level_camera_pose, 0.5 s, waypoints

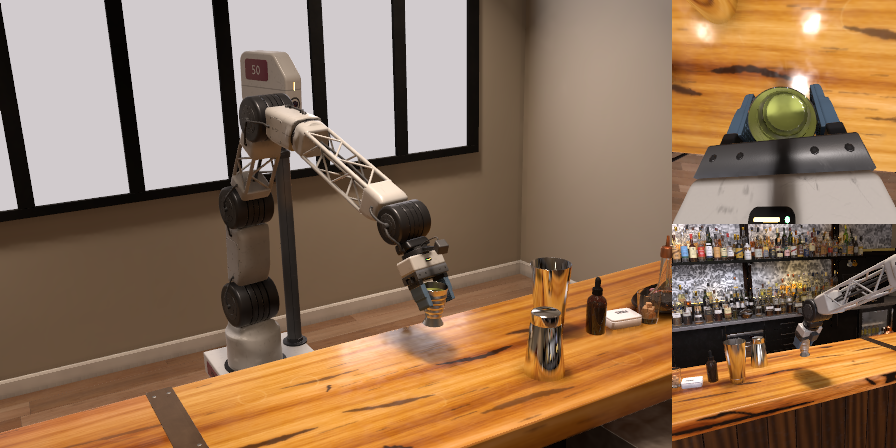R 191 582 1431, 31 84 -44, -78 -4 -62, 58. Camera 719, -1 27 96, 100 5 0
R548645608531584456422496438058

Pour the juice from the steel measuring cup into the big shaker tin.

R570636613526589462446481418049
